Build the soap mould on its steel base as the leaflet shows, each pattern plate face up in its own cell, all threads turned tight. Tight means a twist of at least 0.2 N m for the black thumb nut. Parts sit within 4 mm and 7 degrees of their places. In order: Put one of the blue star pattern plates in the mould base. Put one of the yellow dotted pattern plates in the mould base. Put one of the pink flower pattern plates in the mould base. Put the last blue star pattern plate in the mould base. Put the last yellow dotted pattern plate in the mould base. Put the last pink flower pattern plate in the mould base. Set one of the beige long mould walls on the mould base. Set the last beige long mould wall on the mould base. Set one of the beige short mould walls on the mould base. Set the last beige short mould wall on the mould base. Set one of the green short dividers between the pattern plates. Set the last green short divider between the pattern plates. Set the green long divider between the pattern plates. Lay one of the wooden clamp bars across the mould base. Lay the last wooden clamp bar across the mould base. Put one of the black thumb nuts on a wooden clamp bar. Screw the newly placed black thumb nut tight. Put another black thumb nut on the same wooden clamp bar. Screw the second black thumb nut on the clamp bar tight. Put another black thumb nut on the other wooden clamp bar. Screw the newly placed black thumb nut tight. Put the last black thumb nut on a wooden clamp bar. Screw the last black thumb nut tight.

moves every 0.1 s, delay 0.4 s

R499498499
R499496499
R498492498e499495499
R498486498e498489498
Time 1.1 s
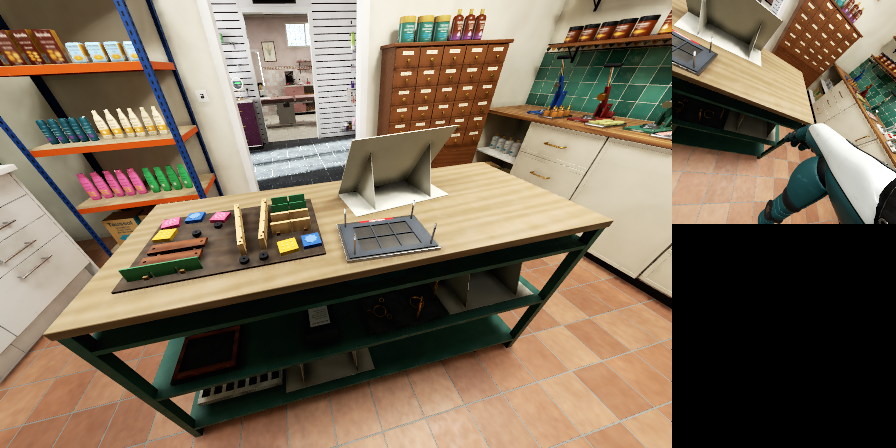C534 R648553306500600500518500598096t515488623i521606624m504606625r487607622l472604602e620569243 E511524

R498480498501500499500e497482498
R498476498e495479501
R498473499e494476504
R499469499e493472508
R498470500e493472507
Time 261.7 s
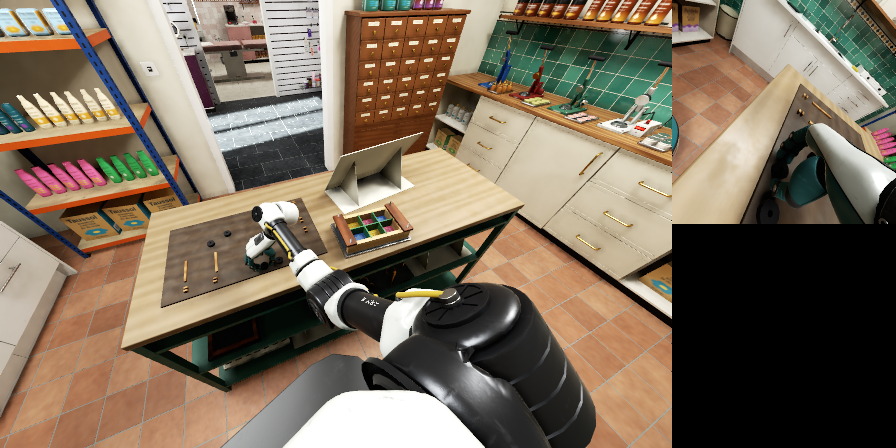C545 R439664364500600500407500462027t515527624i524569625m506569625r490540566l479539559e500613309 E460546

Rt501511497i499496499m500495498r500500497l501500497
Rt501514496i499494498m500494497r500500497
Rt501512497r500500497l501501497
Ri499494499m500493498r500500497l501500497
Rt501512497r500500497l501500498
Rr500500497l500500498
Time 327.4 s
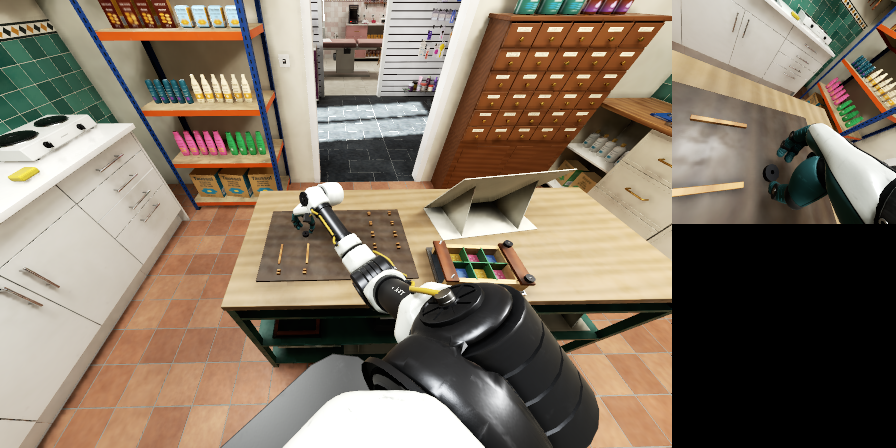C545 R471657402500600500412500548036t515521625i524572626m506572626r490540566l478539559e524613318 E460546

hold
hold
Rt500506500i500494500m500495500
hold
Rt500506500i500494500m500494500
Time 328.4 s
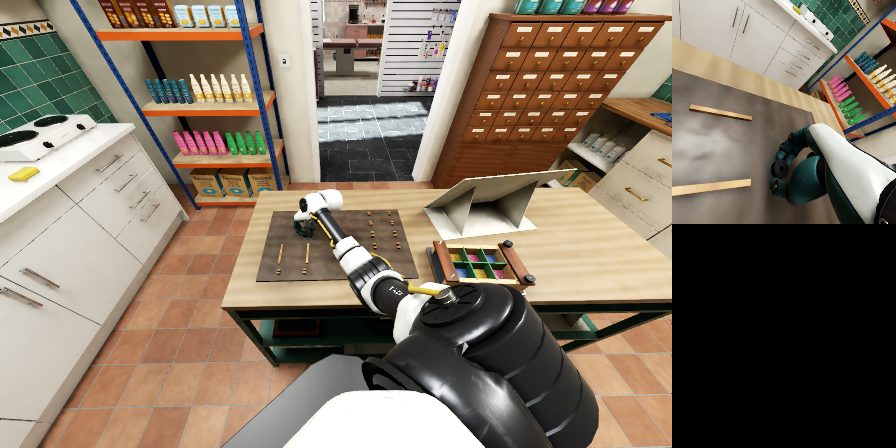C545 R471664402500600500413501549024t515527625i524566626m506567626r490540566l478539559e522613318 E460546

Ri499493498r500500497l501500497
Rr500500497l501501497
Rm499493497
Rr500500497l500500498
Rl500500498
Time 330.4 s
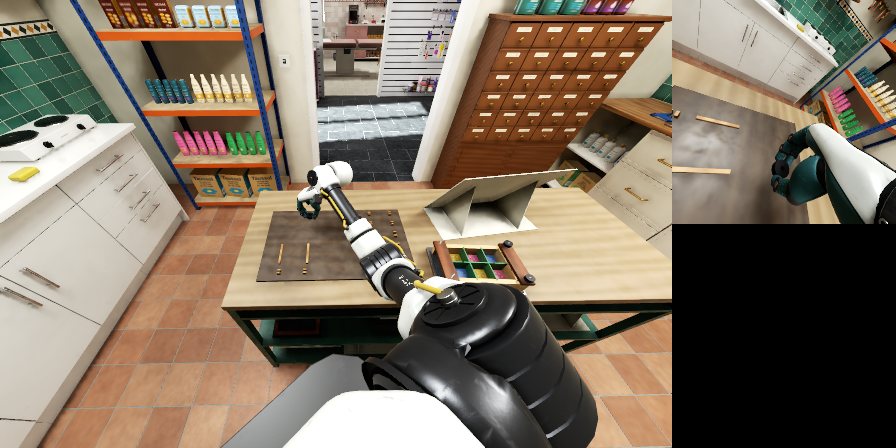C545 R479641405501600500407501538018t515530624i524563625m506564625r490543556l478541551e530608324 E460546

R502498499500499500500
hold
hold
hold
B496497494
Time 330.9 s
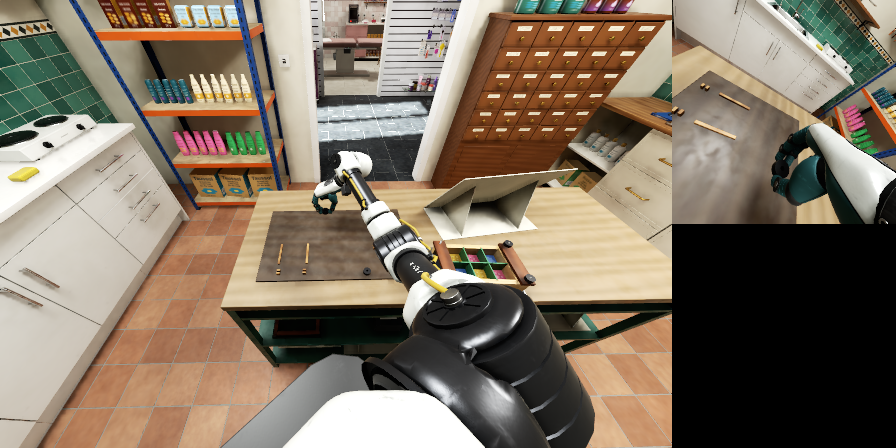C545 R491640409500600500402500519018t515530624i524563625m506564625r490543556l478541551e537600331 E460546

B488493484
B479488471
B472484461
B465480452
B461478447
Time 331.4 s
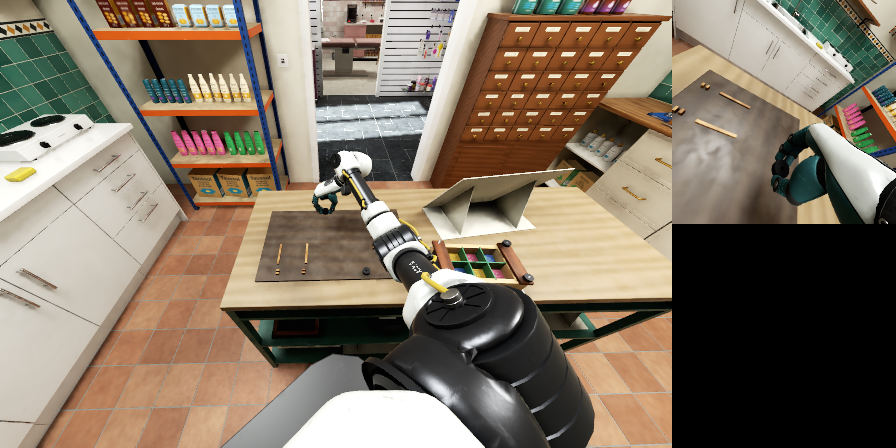C545 R492640409501600499402501519018t515530624i524563625m506564625r490543556l478541551e537600331 E460546

B459477443
B458477442
B460478445
B464480450
B470483458
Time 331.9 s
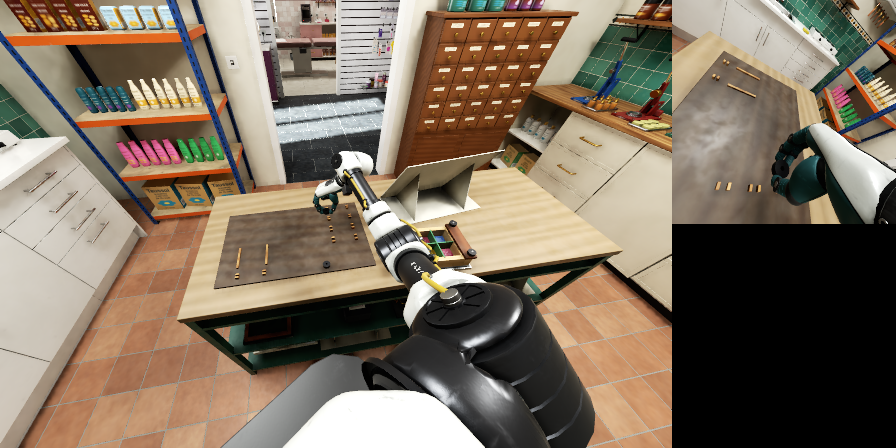C545 R492640409500600500402500519018t515530624i524563625m506564625r490543556l478541551e533600332 E460546

B477487468
B486492480
Rt500513496
hold
hold
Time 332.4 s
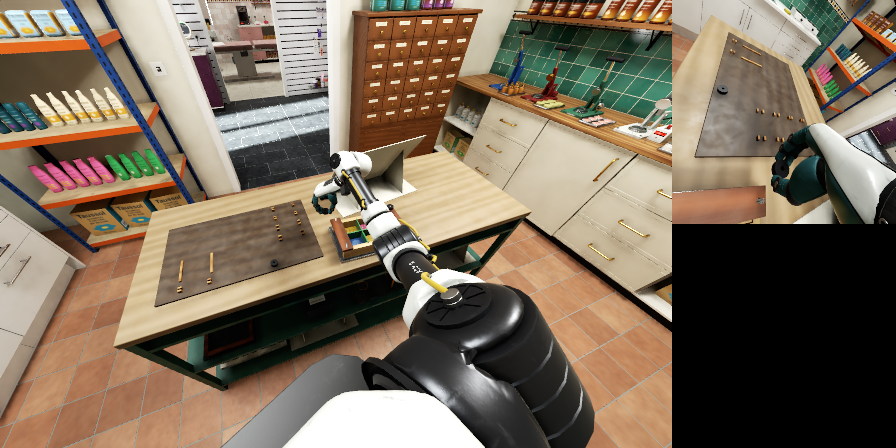C545 R491640409500600500402500519018t515530624i524563625m506564625r490543556l478541551e532600332 E460546

hold
hold
hold
hold
hold
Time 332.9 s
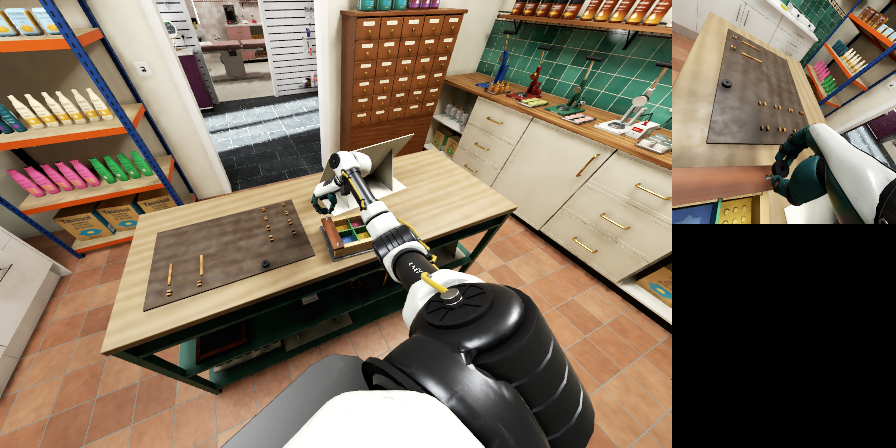C545 R491640409500600500402500519018t515530624i524563625m506564625r490543556l478541551e537600331 E460546

hold
R501503498
R503508496501501500500
R504507496
hold
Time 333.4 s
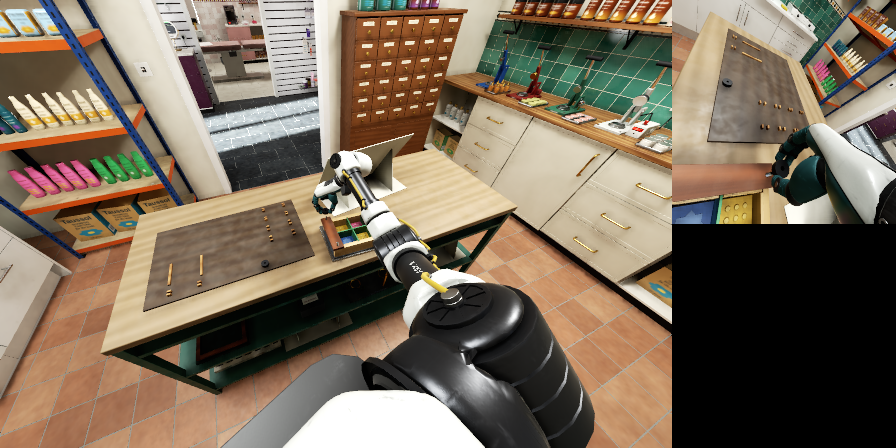C545 R491640409500600500402500519018t515530624i524563625m506564625r490543556l478541551e536600331 E460546

hold
hold
hold
hold
R499499498
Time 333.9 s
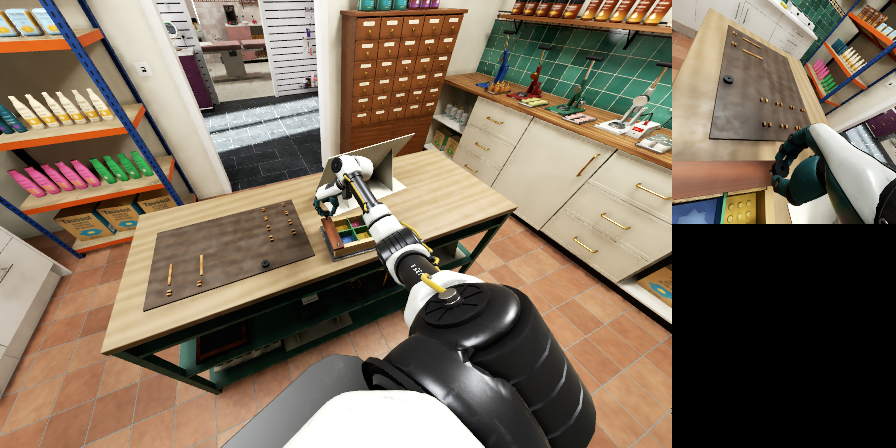C545 R492643409500600500402500520018t515530624i524563625m506564625r490543556l478541551e538601330 E460546

R499500498500499500500
R499502498
R500503498
R500503498
R500503498
R500504498
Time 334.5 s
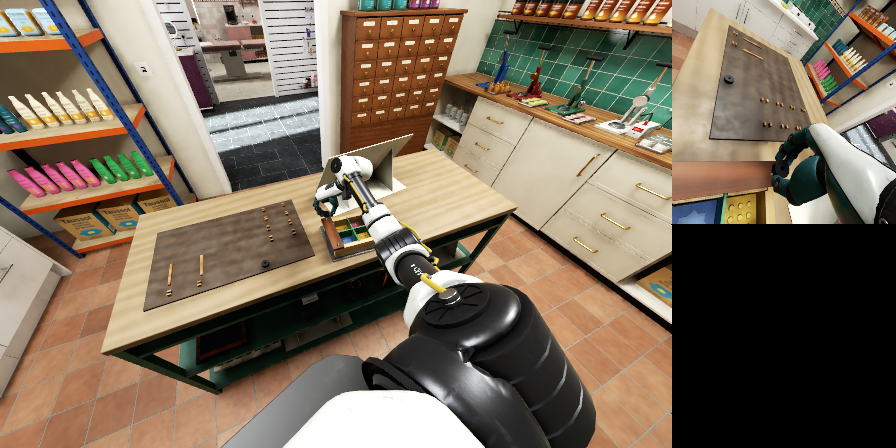C545 R492643408500600500402500519018t515530624i524563625m506564625r490543556l478541551e538601330 E460546

R500505498
R500504498
R500502498
R500500498
hold
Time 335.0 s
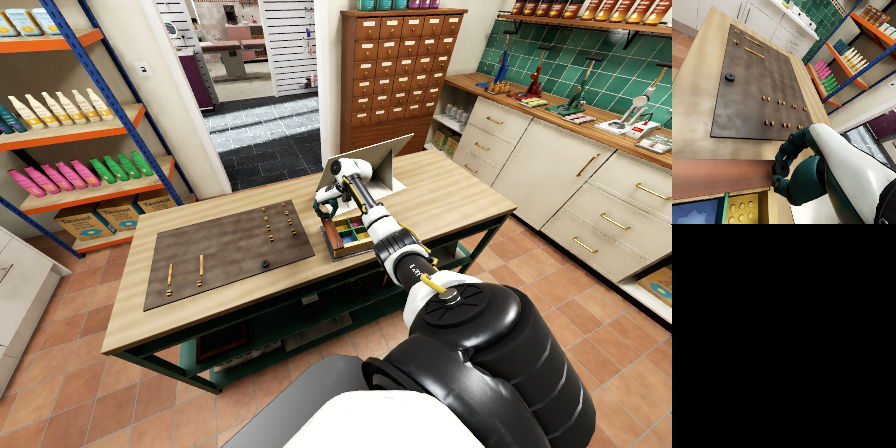C545 R492646408500600500402500519018t514530624i524563625m506564625r490543556l478541551e537602330 E460546

hold
Rt501506499i500497500m500496499
Rt501500500i500499500m500499500
Rt500498500i500502500m500502500
Rt500496500i500504500m500504500
Rt500494500i500507500m500507500r500499502l500499501
Rt501495500i500506500m500505500r500500504l501497503
Rr500499504l501498505
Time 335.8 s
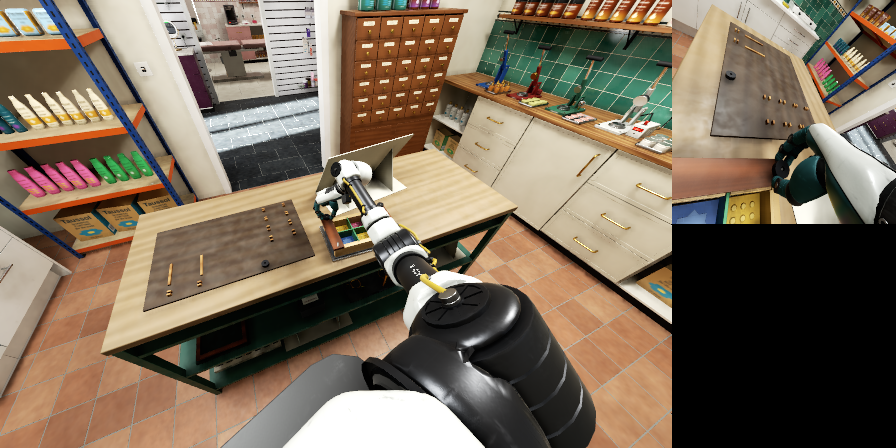C545 R492647408500600500402500519021t514528624i524564625m506565625r490543556l478541551e537602329 E460546

Rr500497504
R504498492i500501500r500497504
R510498480r500499504l500501503
R512499482r500501503
R506499501r500500502l500500502
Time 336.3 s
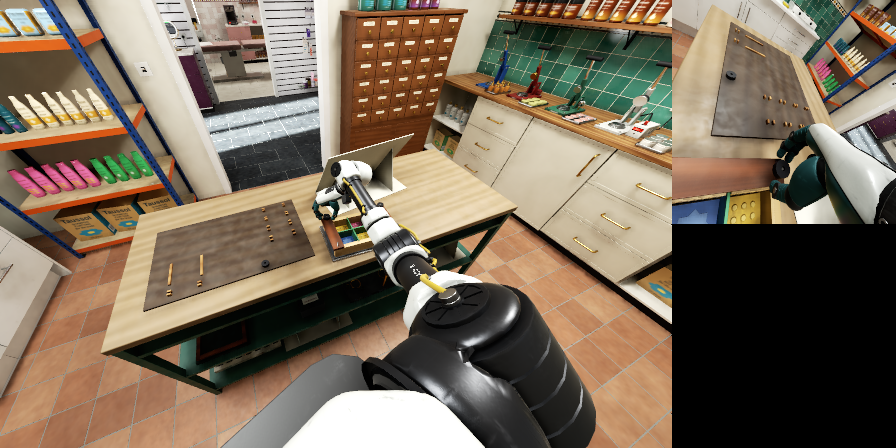C545 R492647408500600500402500519033t515523624i524571625m506572625r490542561l479539555e537602330 E460546

R505498523m500494499r500500502l500500501
R511499533m500491498l500500501
R502499527m499491498
R478499514i498493499m500497499
R467498496500501500500i499493499m500501500l501499501
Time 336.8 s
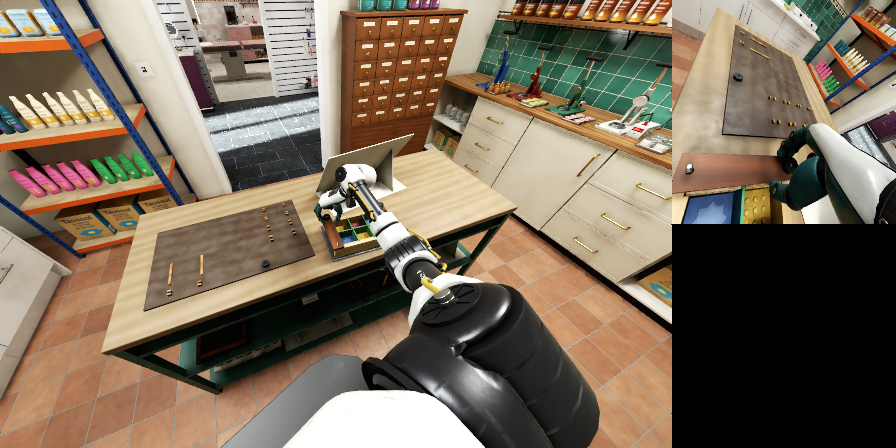C545 R495647406500600500402500519037t515523624i524571625m507578627r490540565l478540558e543604327 E460546

R482496482i500498500
R496496474i500500501
R490498472m500501500
R495498474t506503500i500501500
R517498479t506506500
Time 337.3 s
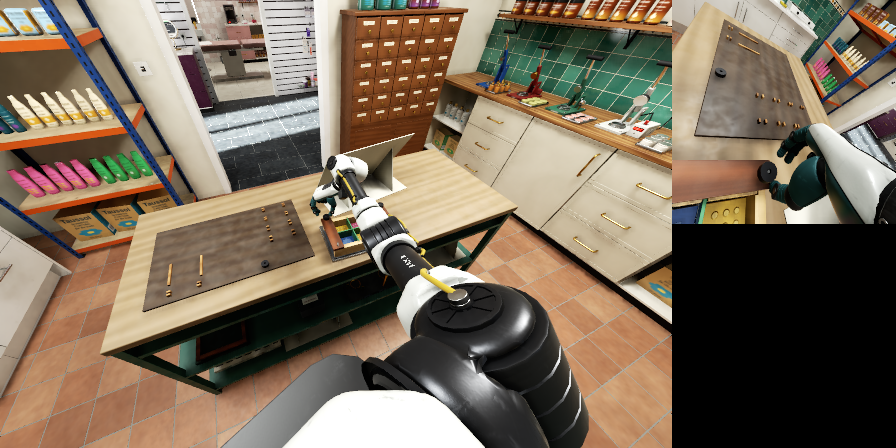C545 R489648413500600500402500520033t514522624i524571625m506570625r490540566l479539560e529596333 E460546

R532498493
R523499512t500501500
R510499527
R511499535
R502499527t499499500m498493499
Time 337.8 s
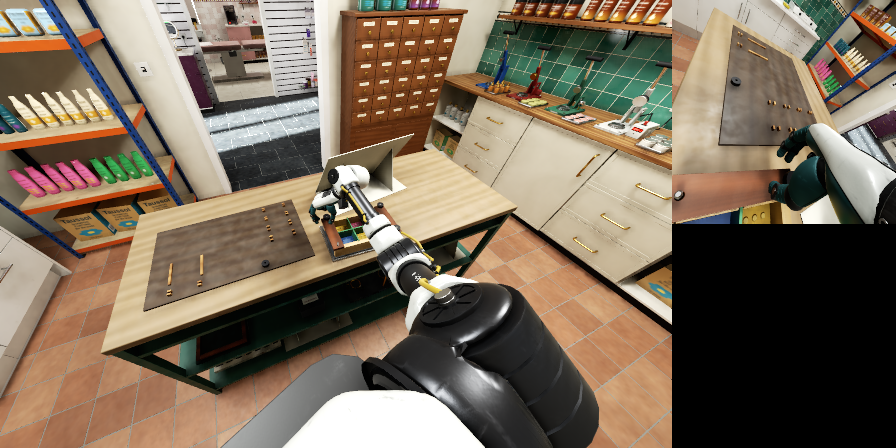C545 R492648403500600500402500520034t516522624i524572625m506571625r490540566l479539560e540606326 E460546

R478498513i498493499
R467498495i499493499m500499500
R482496482i500498500m501501500
R496497475i500501500
R490498472i500501500
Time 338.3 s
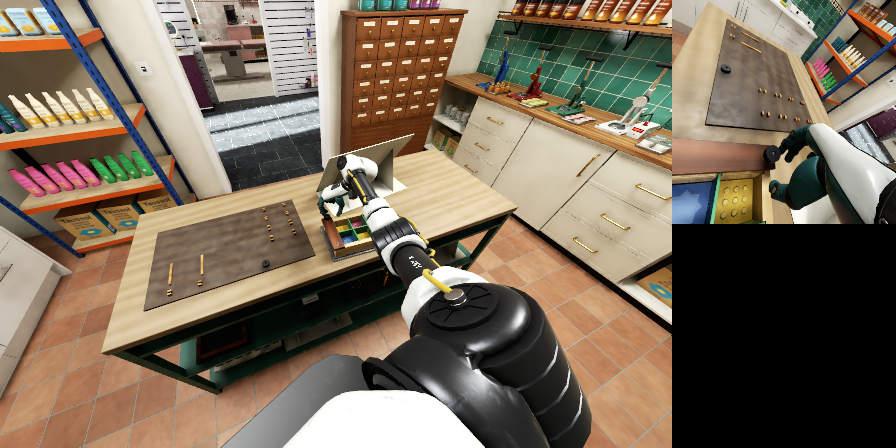C545 R496648414500600499402500520035t515522624i524574626m506571625r490540566l479539560e535597333 E460546

R494498475t505503500
R517498480t505507499
R532498493
R523498511t500501500
R510498526
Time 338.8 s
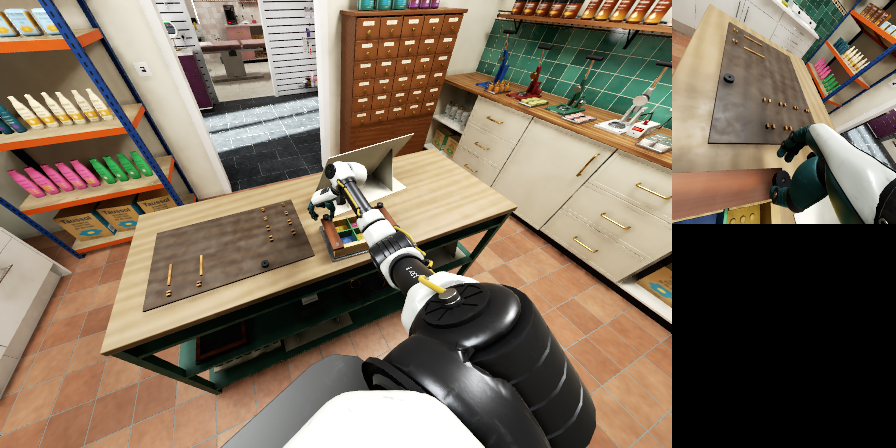C545 R487648406500600500402500520039t513517625i524571625m507572625r490540566l479539560e534603329 E460546

R511499535m498495499
R502499527t499499500m498492499
R478499513m499496500
R467498495i499494499m500500501
R481496482i500499500m500501500
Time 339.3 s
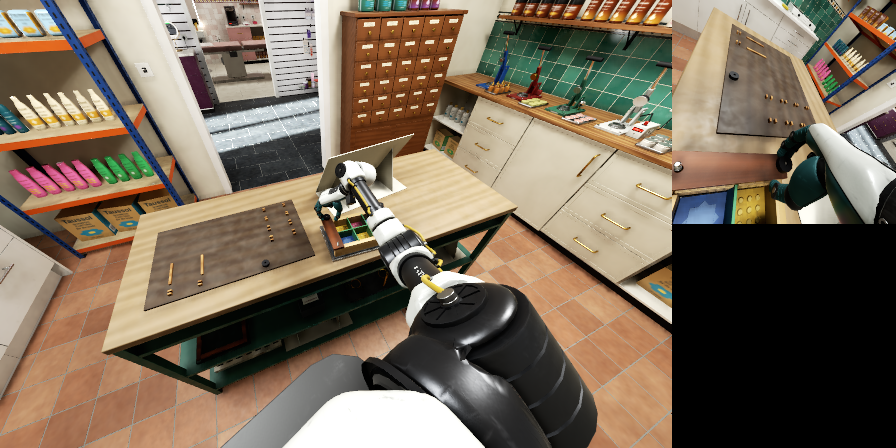C545 R495647409499600499402499519038t516523624i525575626m507576626r490540566l479539560e540602330 E460546

R496497475
R490498472
R495498475t506503500
R518498480t506507500
R532499493
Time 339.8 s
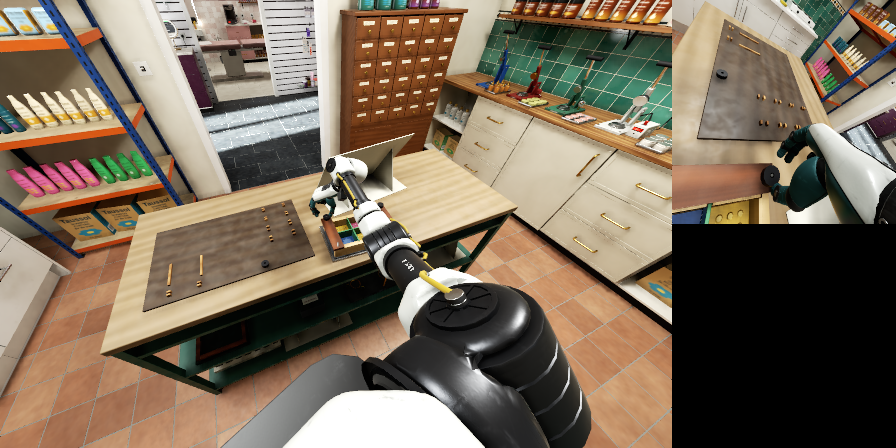C545 R490648411500600500402500520035t511520624i524571625m506571625r490540566l479539560e531598332 E460546

R523499512t500501500
R509498526
R512498535t498499500
R502499527t499499500m499493499
R478498514
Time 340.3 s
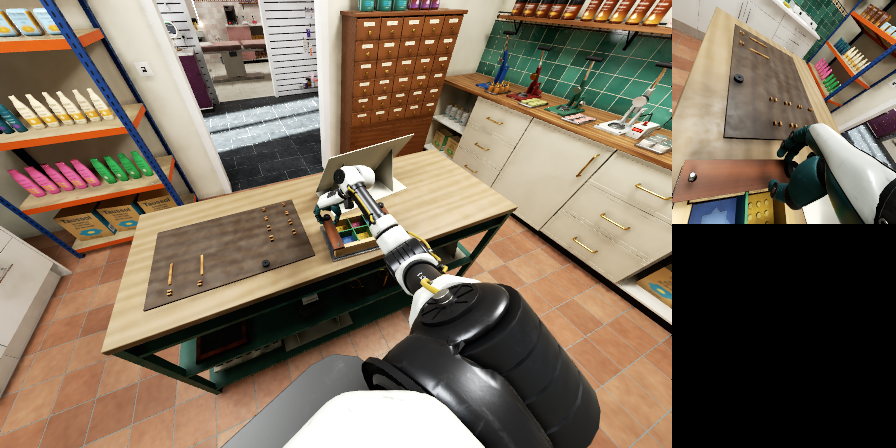C545 R495648403500600500402500520034t517523624i524571625m507574626r490540566l479539560e544606326 E460546

R467498495i499493499m500499500
R482496482i500499500m500501500
R496497475
R490498472
R494498474t506503500
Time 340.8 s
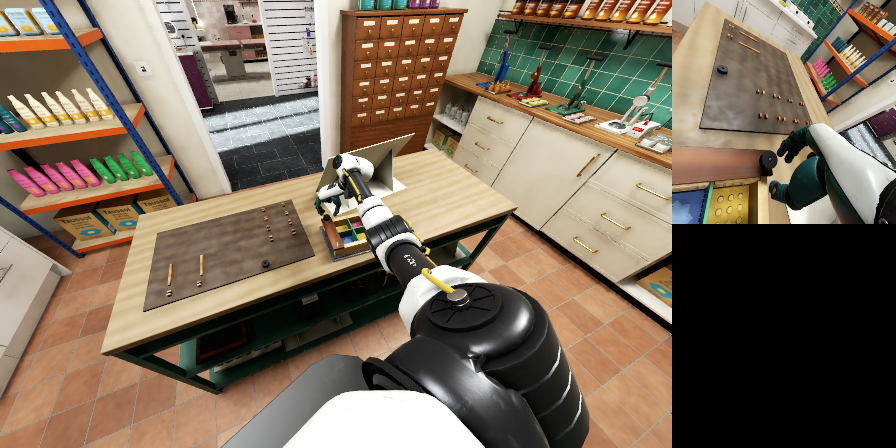C545 R489648413499600499402500520033t515522624i524571625m506570625r490540566l479539560e529596333 E460546

R517498479t506507500
R532499493t502504500
R523499512t499501500
R510499526
R512498534t499499500m499495499
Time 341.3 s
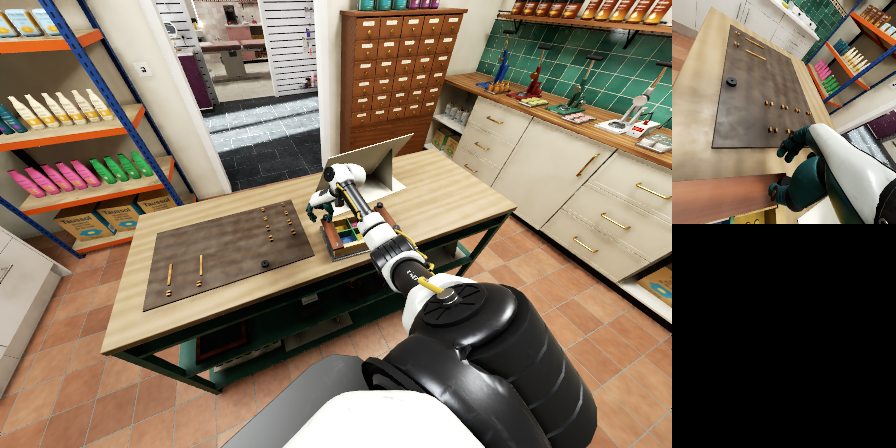C545 R488647404500600500402500520036t515521624i524571625m506572625r490540566l479539560e535605327 E460546

R502499527m499493499
R478498514i498493499
R467498496i498493499m500499500
R482496482i500499500m500501500
R496497474
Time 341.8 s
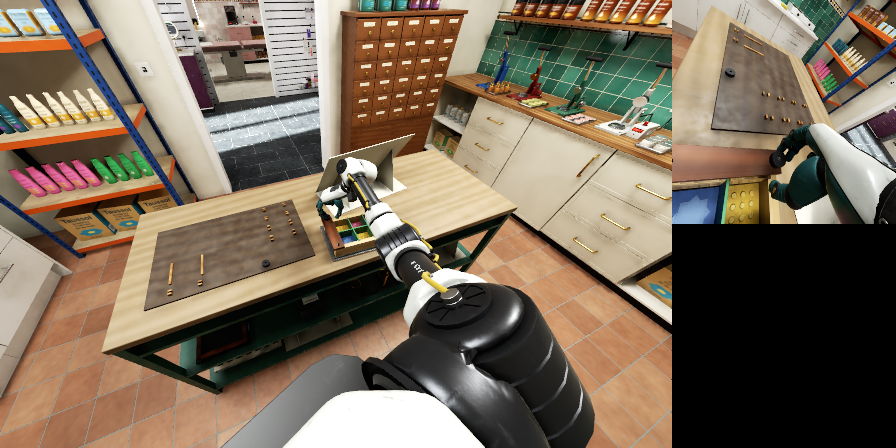C545 R497647413499600499402499520038t515522624i525579626m506572625r490540566l479539560e538600332 E460546

R490498472
R494498475t505503500
R517498479t505506499
R532499493
R523499512t500501500
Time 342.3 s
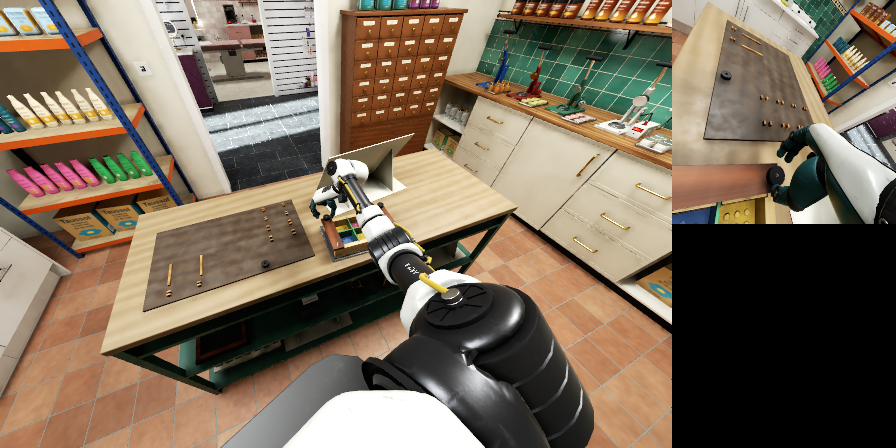C545 R489648408500600500402500520038t511518625i524571625m506571625r490540566l479539560e533601330 E460546

R510498527
R511498534m499495499
R514499528m499493499
Ri498493499
Ri498492499m500499500
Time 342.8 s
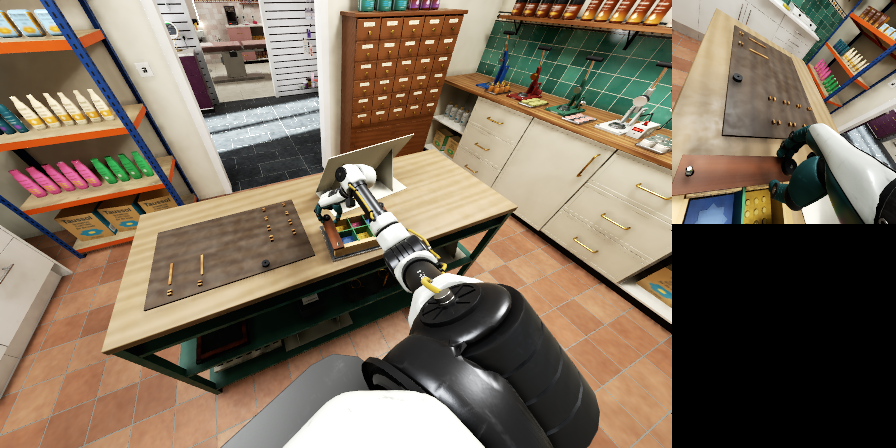C545 R495647406499600500402499520036t516523624i524571625m507577626r490540566l479539560e543604327 E460546

Ri499498500m500501500
Rm500501500
R499498498i500501500
hold
R488498498
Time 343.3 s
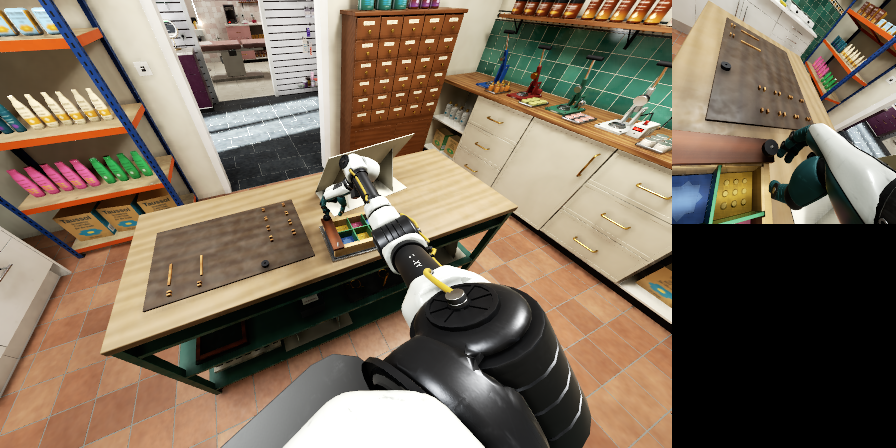C545 R499648414500600499402500520033t516522624i523570625m506571625r490540566l479539560e535596334 E460546

R466498497
R462498491
R481498483
R498498476
R492499472
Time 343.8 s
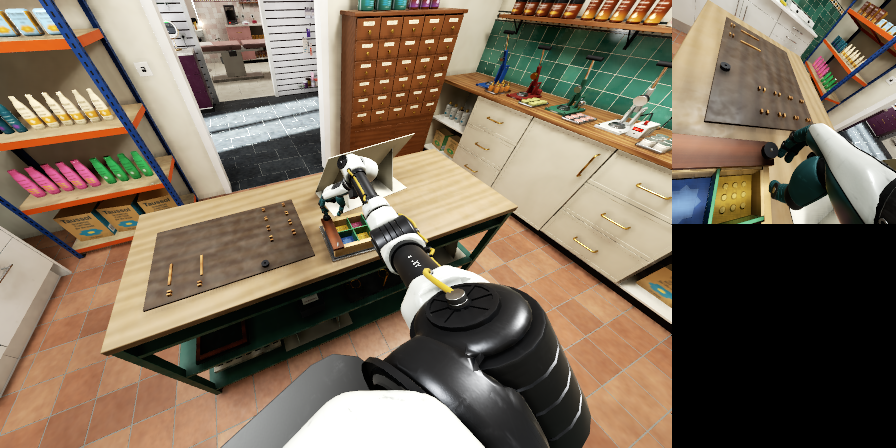C545 R496648415500600500402500520034t516523624i523571625m506572625r490540566l479539560e534596334 E460546

R495498473t507503500
R517498477t507507500
R531498492t503506499
R523499512t500501500
R510499527
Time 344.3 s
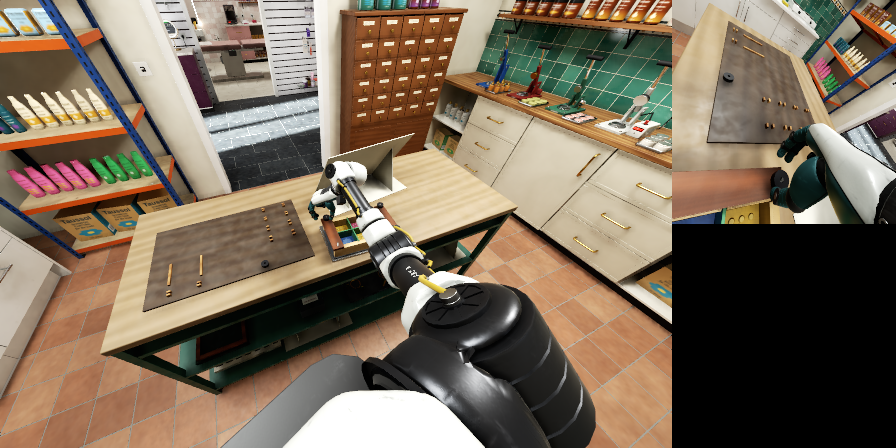C545 R487648406500600500402500520040t512516625i523571625m506572625r490540566l479539560e533603329 E460546

R512499534t499499500
R502499527t499499500m499493499
R478498514
R467498495i499494499m500499500
R482497482i500499500m500501500
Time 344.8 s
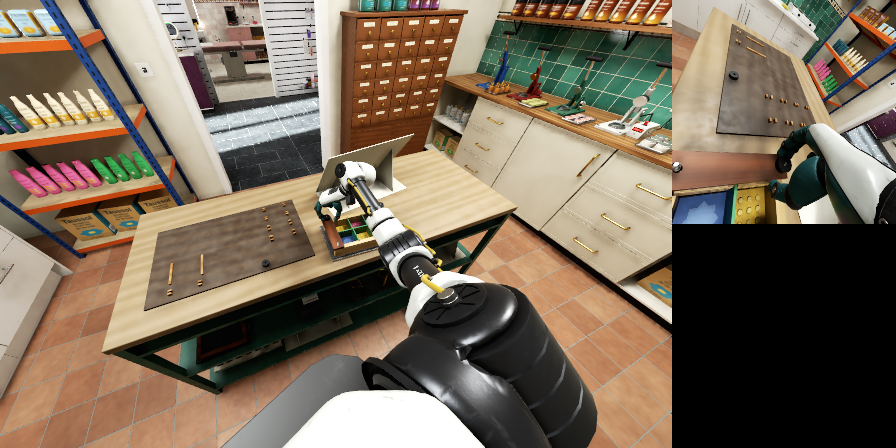C545 R495648409499600499402499520037t516523624i524574626m507575626r490540566l479539560e540602330 E460546

R496497474
R490498472t504501500
R495498474t507503500
R517498478t509508500
R531498493
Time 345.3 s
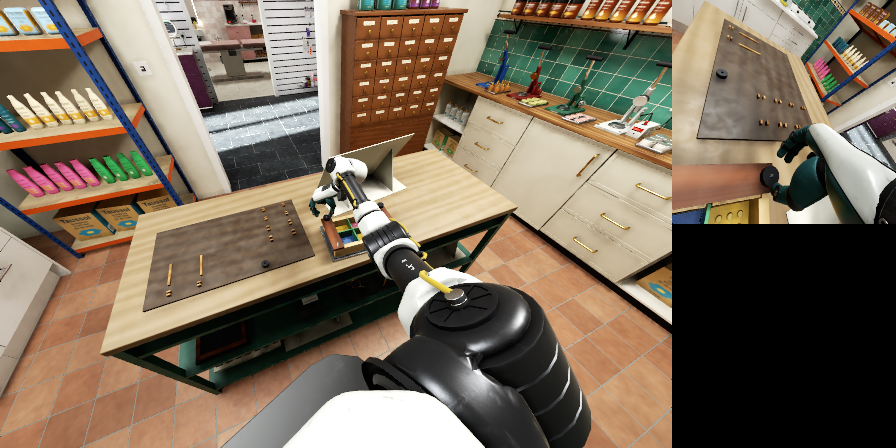C545 R490648411500600500402500520035t510521624i523571625m506571625r490540566l479539560e531598332 E460546

R523499512t500501500
R510499527
R512499534
R502498528t499499500m498492498
R478498515i498493499
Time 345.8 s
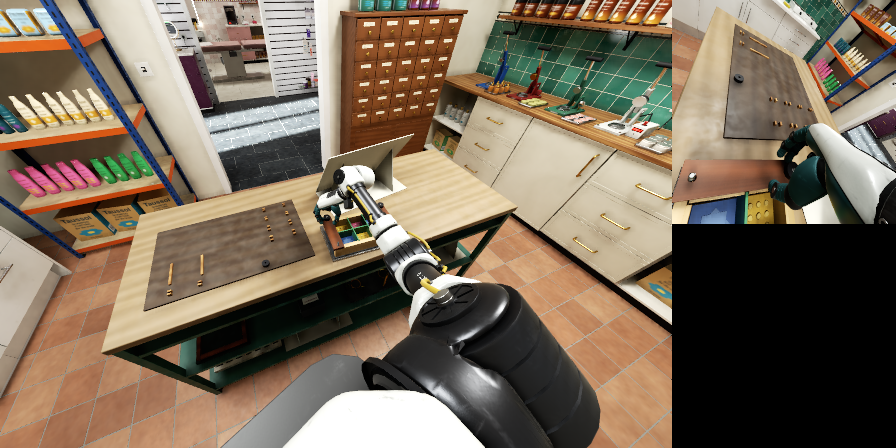C545 R495648404500600500402500520034t517523624i523571625m507573626r490540566l479539560e543606326 E460546

R468498497i499493499m500499500
R484497481i500499500m501501501
R498497473
R490498471m500501500
R493498475t505502500
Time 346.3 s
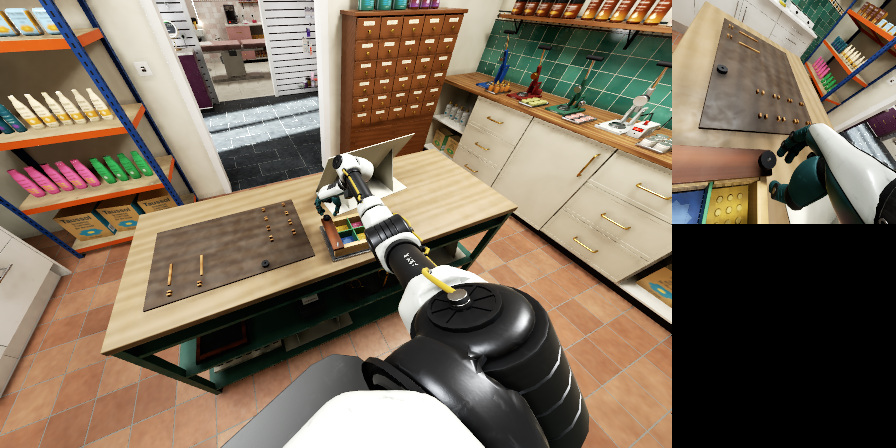C545 R491648414499600499402500520033t515522624i524571625m506570625r490540566l479539560e531595334 E460546

R516498480t504505500
R531499494
R523499512t500501500
R509498526
R512498534t499499500m499495499
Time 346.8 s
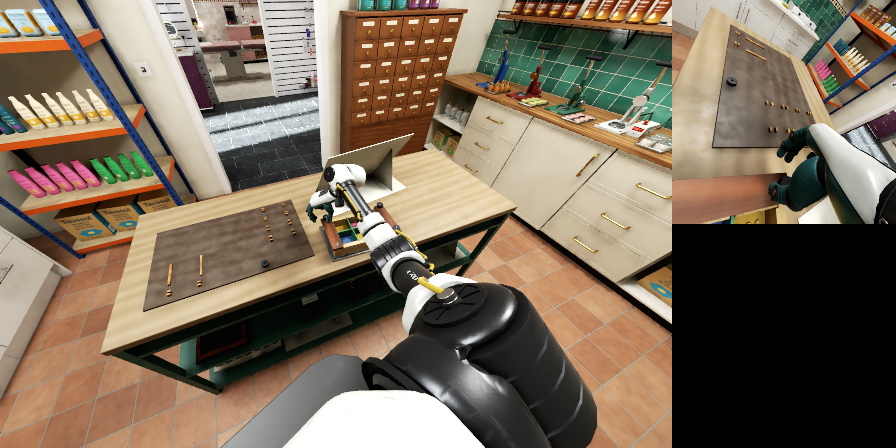C545 R488648404500600500402500520035t515521624i524571625m506572625r490540566l479539560e535605327 E460546

R508498529m499492498
R493498517
R482498498i498492499m500499500
R484497480i500498500m500501501
R494498475
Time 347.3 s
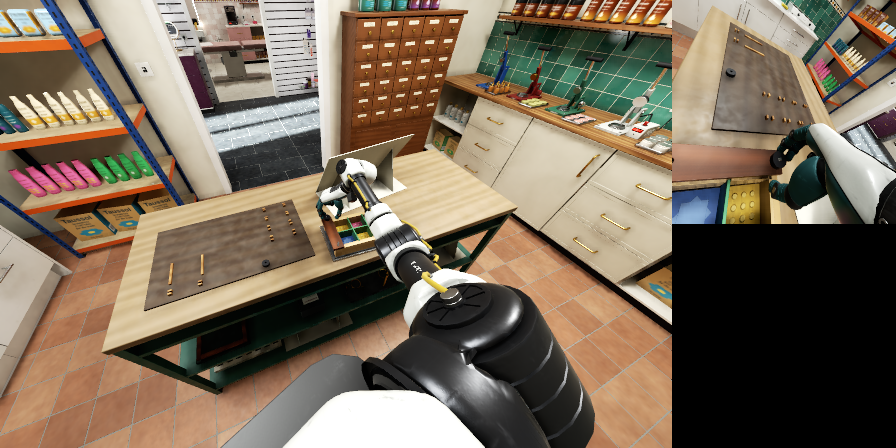C545 R497648412499600499402499519038t516523624i526579626m506573625r490540566l479539560e538600332 E460546

R498499482i500501500
Ri500501500
hold
hold
hold
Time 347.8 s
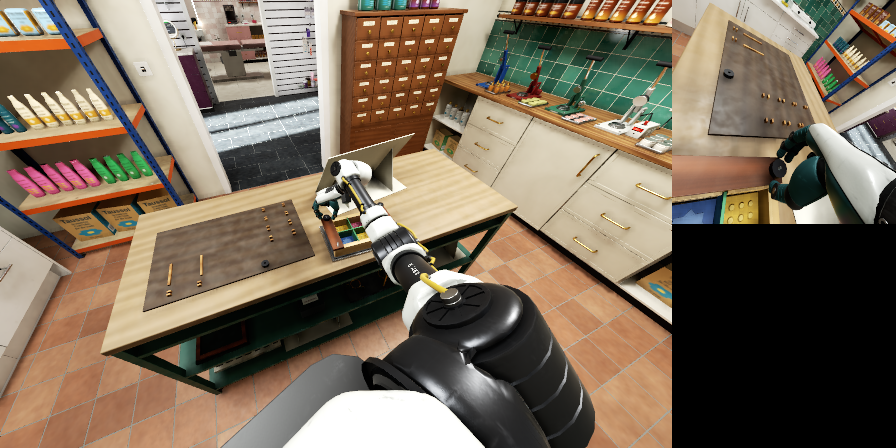C545 R492648409500600500402500520034t515522624i524570626m506572626r490540566l479539560e536601330 E460546

hold
hold
hold
hold
R501498498
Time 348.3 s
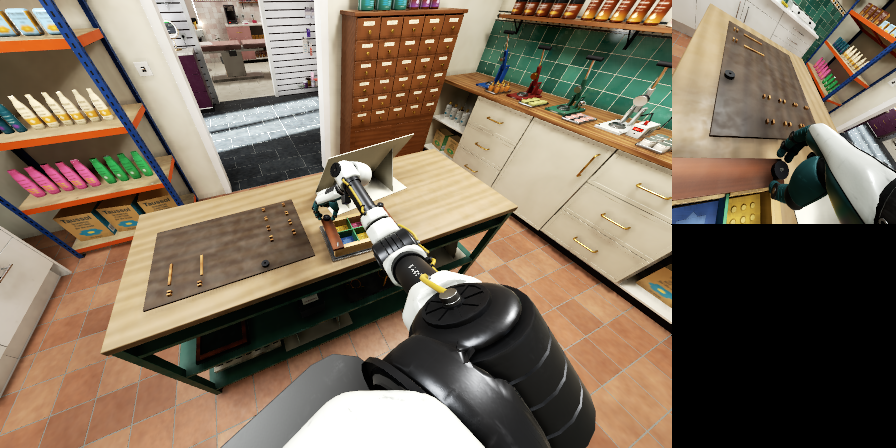C545 R492648409500600500402500520034t515522625i524571625m506572626r490540566l479539560e536602329 E460546

hold
hold
hold
Rt500505500i500495500m500494500
hold
R500498499t500505500i500495500m500494500
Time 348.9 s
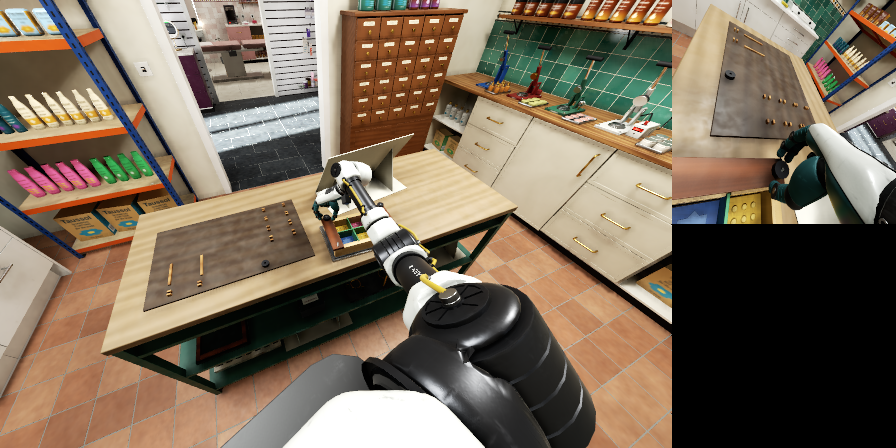C545 R492648408500600500402500520034t515522625i524571625m506572626r490540566l479539560e537602329 E460546

Rt500505500i500495500m500494500
Rt500504500i500495500m500494500
Rt499500500i500494500m500499499
Rt500506498i500497499m500496498l500500499
Rt501518494i499493497m499491495r500500497l500500498
Rt502526491i498489496m499487495l501500497
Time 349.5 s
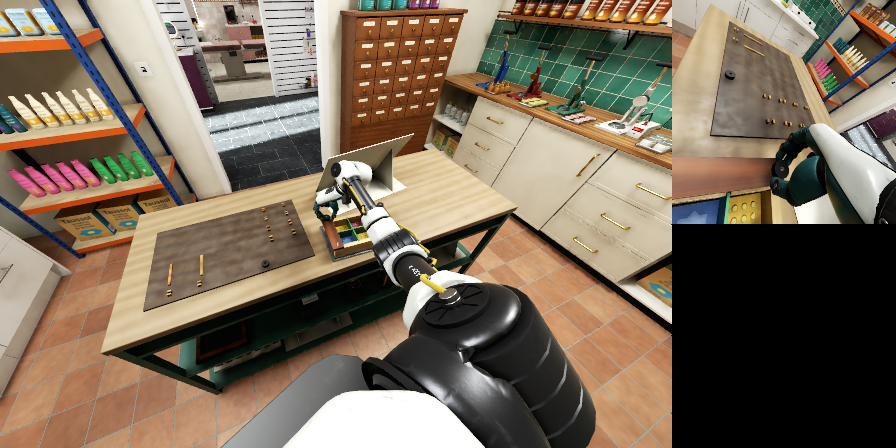C545 R492648409500600500402500520023t516528625i524565626m506565626r490540566l479539560e536602330 E460546

Rt502520494i498491497m499489496r500500497
Rr500500497l501501497
Rr500500497
Rr500500497l500500498
Rr500500497l500500498
hold
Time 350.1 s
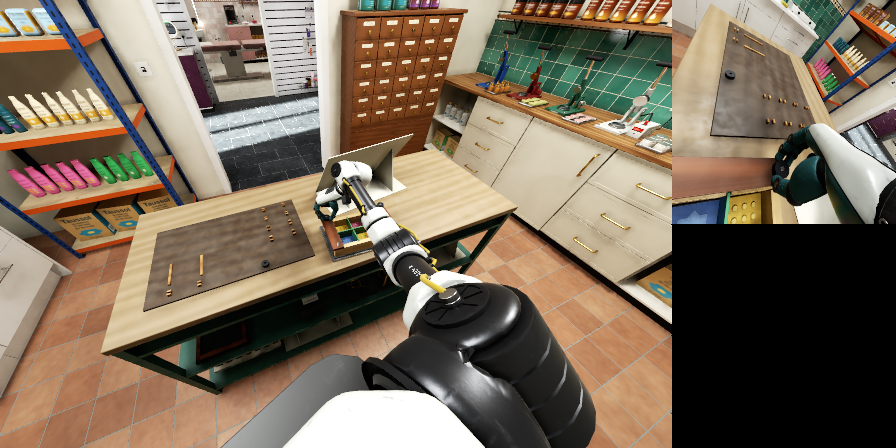C545 R492648409500600500402500520018t515530624i524563625m506563626r490540563l479539557e536602330 E460546

Rt501519494r500501497l500501498
hold
R500497498500504500500
R500497498500509500500r499501499l500501499
R500497499500517500500
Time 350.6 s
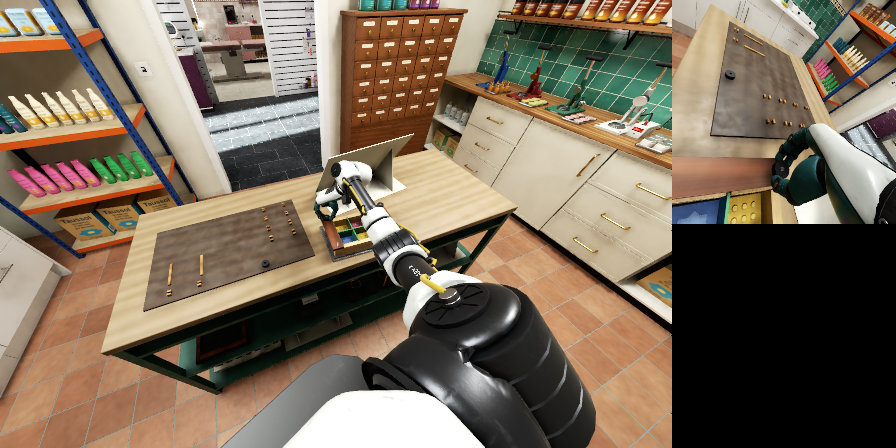C545 R492648409500600500402500520018t515530624i524563625m506563626r490540559l479540553e537602330 E460546

R500498499500524500500
R500498499500529500500t503519494r500501499l500501499
R500498499501531500500t504522493i498491497m500487495
R501498500501533499500t506524491i498490496m500485493r500501499
R501498500500532499500t507527490i498489496m499484493
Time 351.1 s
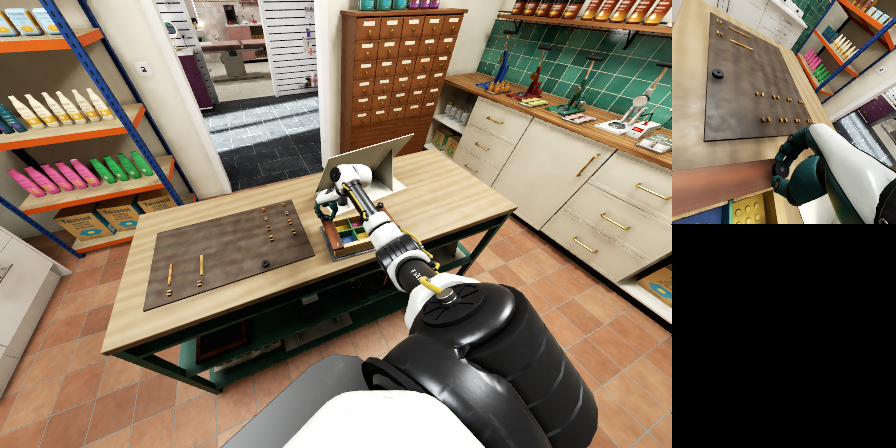C545 R492648408500600499406500535018t514530624i524562625m506564626r490542557l478541552e539604327 E460546

R501497500500525499500
R501497500500517500500t509527490
R502497500500512500500
R502497500500511499500
R502497500500511499500
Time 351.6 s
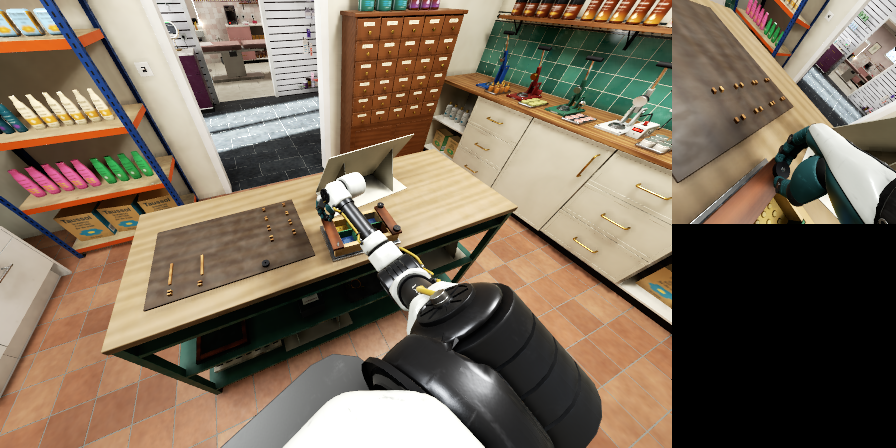C545 R492648409500600499436500577017t511530624i523561625m507564626r490543556l478542551e540613319 E460546

R502497500501511499500
R503498499501511499500t511527489
R503498499500511499500
R503497500500512499500
R503497500500512499500t510526490m499483492
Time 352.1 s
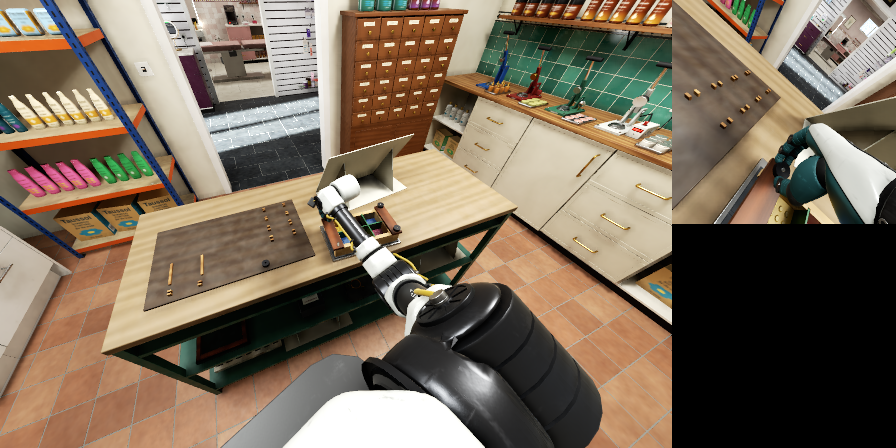C545 R492648409499600499453500588017t511530624i523560624m506564626r490543556l478542551e537615317 E460546

R503497500500512499500
R500498499500500500500
hold
hold
hold
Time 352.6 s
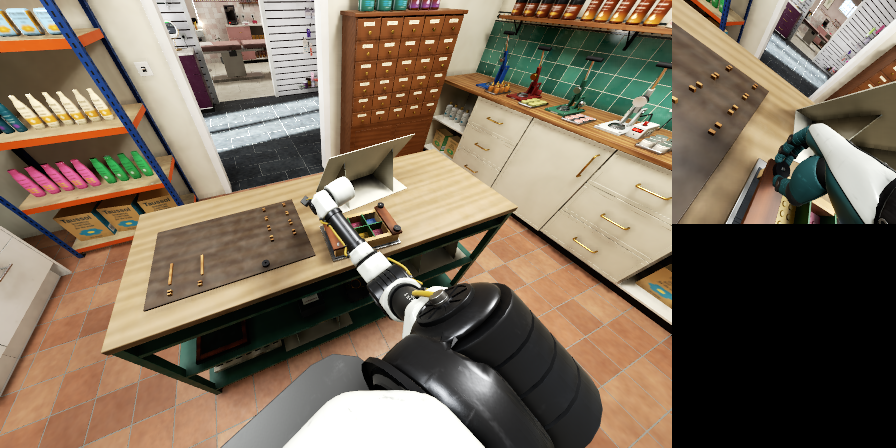C545 R492648409499600500472500596016t513531624i524560625m506565626r490543556l478542551e533617314 E460546

hold
R500498498500500500500
hold
R500498499
hold
hold
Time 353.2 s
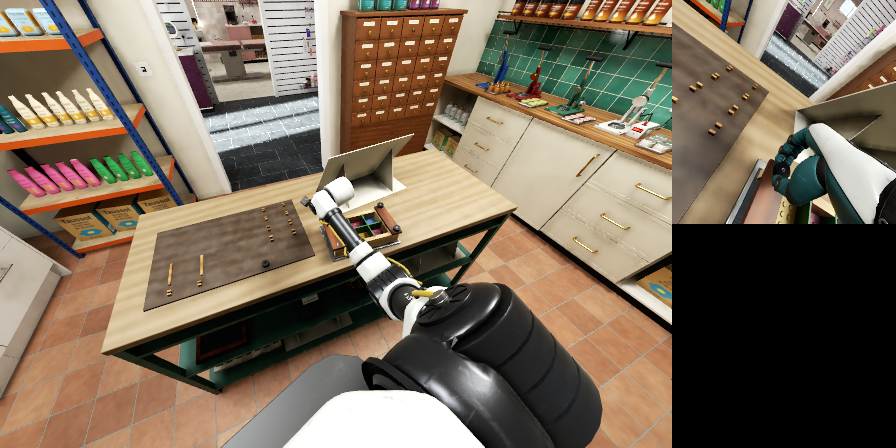C545 R491648409499600500468499595016t514531624i523560624m506564626r490543556l478542551e534617315 E460546

R500498498500500500500
hold
hold
hold
Rt505516495i499494498m500490496
Rt501503500i500499500m500498500
